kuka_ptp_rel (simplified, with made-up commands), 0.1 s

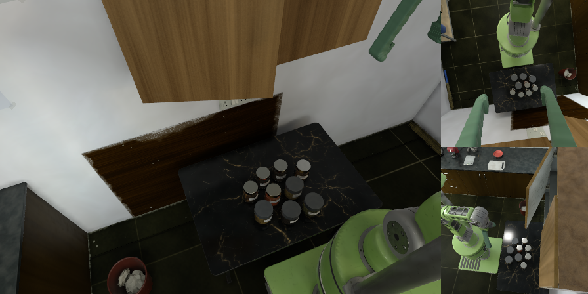R joints 13 -5 72 0 114 -13, 396 -76 1676, 0 0 -100, 0 100 0, 140. Torso joints 200. Camera 6 490 2066, 58 -15 -80, -34 -94 -6

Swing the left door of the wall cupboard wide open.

PTP_REL {A1 0.36, A2 0.16, A3 0.38, A4 1.02, A5 -1.14, A6 -1.47}
GRIP(100.0)
